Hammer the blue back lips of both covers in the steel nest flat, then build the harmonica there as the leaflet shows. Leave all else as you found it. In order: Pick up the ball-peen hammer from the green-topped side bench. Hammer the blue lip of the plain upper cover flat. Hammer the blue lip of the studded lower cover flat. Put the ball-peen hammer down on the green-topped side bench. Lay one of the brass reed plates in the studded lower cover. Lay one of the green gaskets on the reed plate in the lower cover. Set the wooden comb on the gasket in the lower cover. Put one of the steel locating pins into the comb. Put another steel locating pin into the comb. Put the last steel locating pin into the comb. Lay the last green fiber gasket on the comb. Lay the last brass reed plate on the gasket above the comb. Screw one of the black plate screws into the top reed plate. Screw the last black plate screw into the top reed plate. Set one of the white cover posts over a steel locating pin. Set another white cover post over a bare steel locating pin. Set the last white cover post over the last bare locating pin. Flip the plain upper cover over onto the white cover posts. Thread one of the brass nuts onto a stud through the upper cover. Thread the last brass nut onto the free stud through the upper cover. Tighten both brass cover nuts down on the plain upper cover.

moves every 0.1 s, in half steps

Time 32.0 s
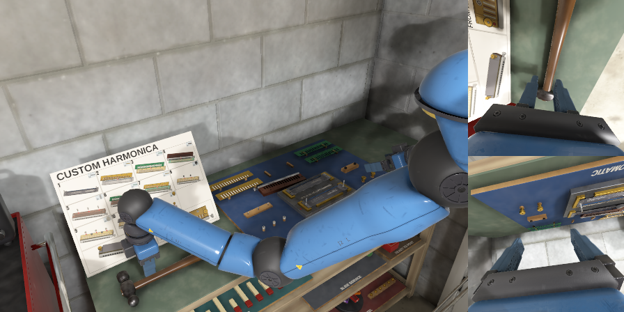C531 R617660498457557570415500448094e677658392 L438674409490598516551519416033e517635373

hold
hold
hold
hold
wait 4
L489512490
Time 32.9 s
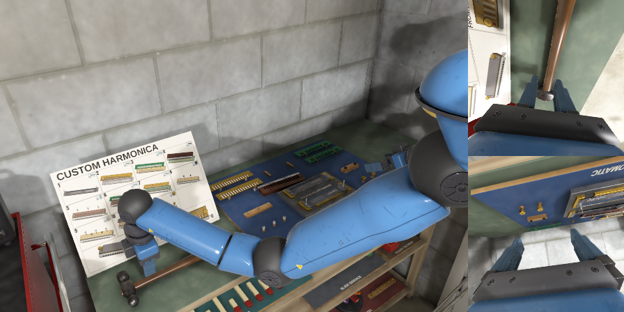C531 R617660498457557570415500448094e677658392 L438674409490598516551519416033e517635373

L478526481500498500500
L476532480
L478532485
L486532493
L493530501
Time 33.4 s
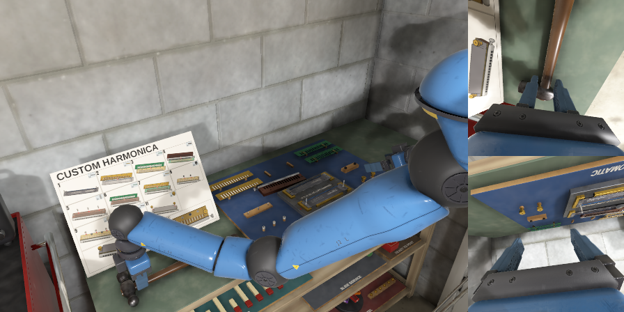C531 R617660498457557570415500448094e677658392 L433683405490598516552519417033e514633372

L496528503
L498526504
L498516504
hold
L500500500
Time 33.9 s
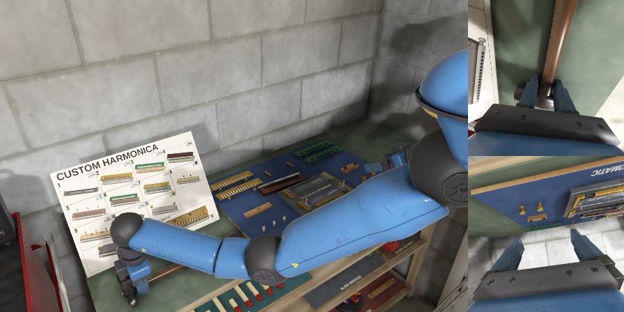C531 R617660498457557570415500448094e677658392 L432688406490598516552519416033e514632372

L500500500500500500467
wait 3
L500500500
hold
L500498500
L500486500
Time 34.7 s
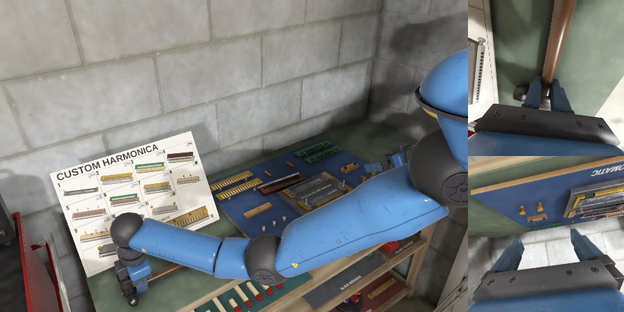C531 R617660498457557570415500448094e677658392 L432688406490598516552519416023e514632372

L500474500
L500466500
L503466499
L503476499
hold
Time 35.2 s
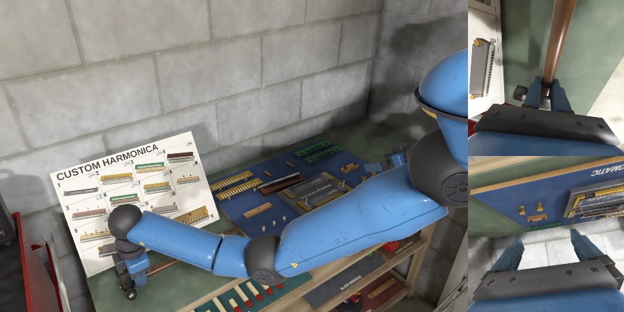C531 R617660498457557570415500448094e677658392 L432682406490598516552519416023e514632372

hold
hold
L507464490
L517434482499504502500
L536430488494520504500
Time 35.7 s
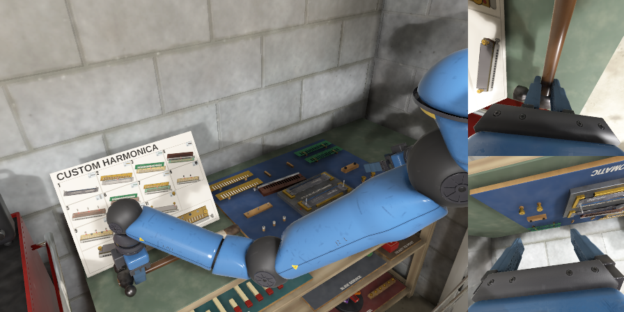C531 R616660498457557570415500448094e677658392 L433677404490598516551519416023e515633371

L553440501488536506500
L558456514486544507500
L556474522484548506500
L554482526484548510500
L552480527488548516500
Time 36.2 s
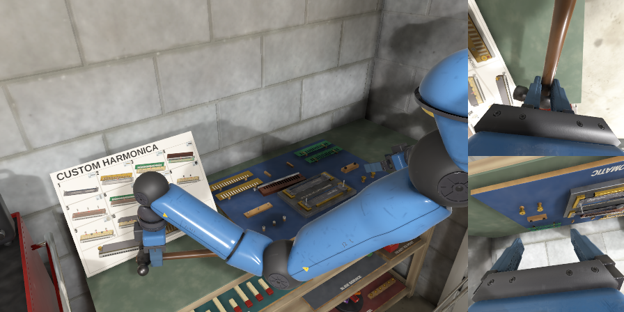C531 R617660498457557570415500448094e677658392 L448665407487599507511508401023e523639375

L552480527488548521500
L552478525488548521500
L554478526486548520500
L552480527485546517500
L551482528485544517500
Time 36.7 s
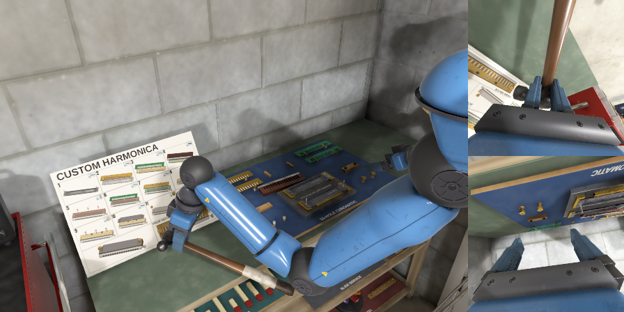C531 R617660498457557570415500448094e677658392 L462660415470595504465493407023e537647376

L552480527484544519500
L553478527483546518500
L553478527482544516500
L552480527481544513500
L552480527481544513500
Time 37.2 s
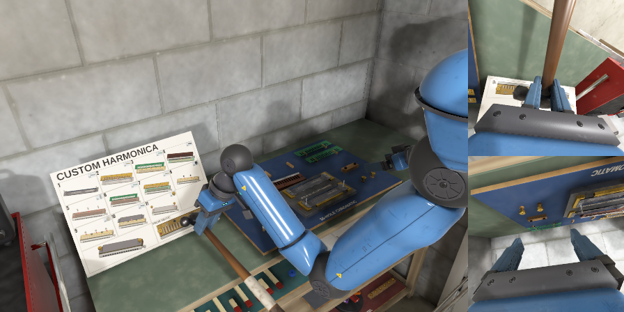C531 R617660498457557570415500448094e677658392 L476655422457590505432471433023e548652377

L552480527482544516500
L553480527480544515500
L553480527479542512500
L553480527479542512500
L553480527481544513500
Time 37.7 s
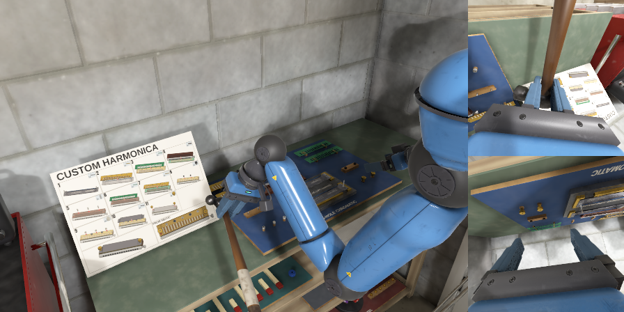C531 R617660498457557570415500448094e677658392 L489651429448585507417452470023e557654378

L553478527482544514500
L553480527481542513500
L550480526481540513500
L541484521484534510500
L528488515489524508500
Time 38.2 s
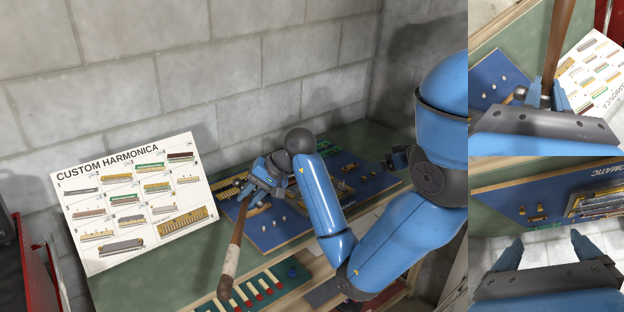C531 R617660498457557570415500448094e677658392 L504646438442580515422440517023e563655378

L514494507
hold
L501496498500500500500
hold
L502496501
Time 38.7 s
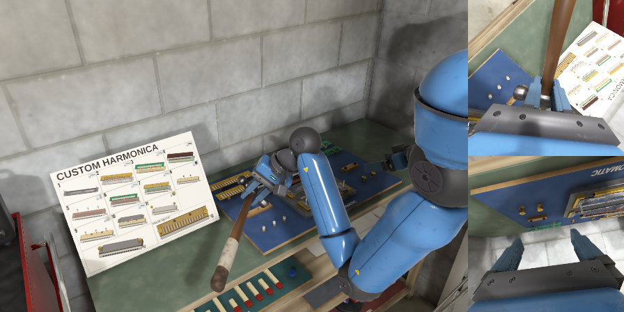C531 R617660498457557570415500448094e677658392 L506646438441579516424439522023e564655378

B500501500
B496506500
B489515500
B482524500
B478530500
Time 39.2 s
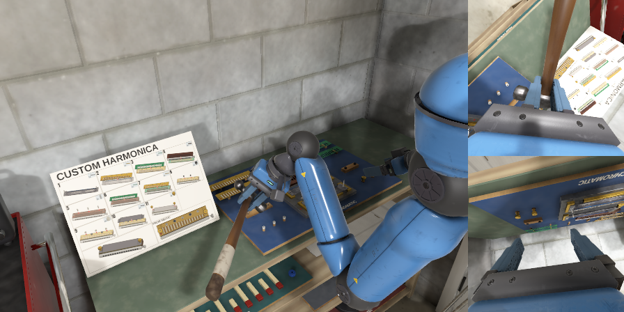C531 R613661490457557570415500448094e674658385 L503646431441579515424439522023e561655371

B477532500
B479530500
B484522500
B492511500
L506496510497500501500
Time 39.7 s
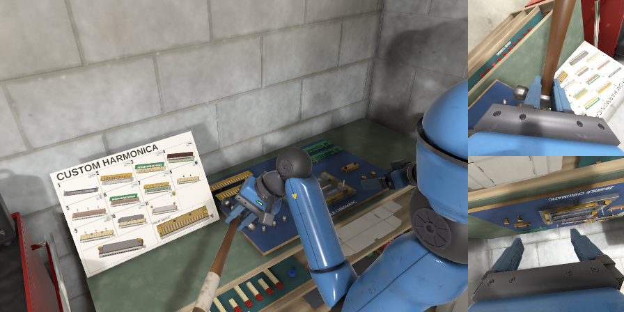C531 R607660475457556571415500448094e668658369 L496646415442580516424439522023e555655355

hold
L505498504
hold
hold
hold
